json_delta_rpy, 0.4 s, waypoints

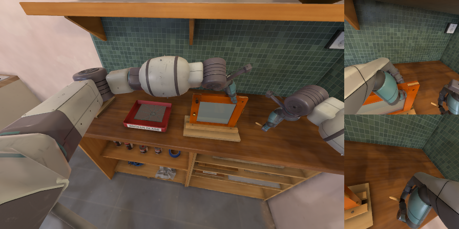R 685 -256 103, -15 21 -97, 84 -49 -24, 0, tips 23 42 133, 28 70 135, 9 56 79. L 691 -62 242, 14 -56 -82, -97 -25 0, 14, tips 21 -41 153, 29 -75 155, 5 -75 154. Base. Head 22 43. Camera 114 31 605, 67 27 -69, 37 -93 0

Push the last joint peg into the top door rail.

{"right": {"position": {"x": -11.6, "y": 4.9, "z": 49.9}, "rotation": {"roll": 7.1, "pitch": 8.6, "yaw": -11.6}, "thumb": {"thumb_x": 3.6, "thumb_y": 18.6, "thumb_z": -9.1}, "index": {"index_x": 2.8, "index_y": -16.1, "index_z": -9.9}, "middle": {"middle_x": 0.0, "middle_y": 0.1, "middle_z": 0.0}}, "left": {"position": {"x": -0.5, "y": 1.2, "z": -1.2}, "rotation": {"roll": 0.1, "pitch": 0.0, "yaw": 0.1}, "grip": 0.00, "thumb": {"thumb_x": 5.0, "thumb_y": -31.0, "thumb_z": -13.0}, "index": {"index_x": 0.3, "index_y": 22.1, "index_z": -9.0}, "middle": {"middle_x": 1.0, "middle_y": 13.0, "middle_z": -6.0}}, "base": {"forward": 0.0, "left": 0.2, "turn_left": 0.0}}
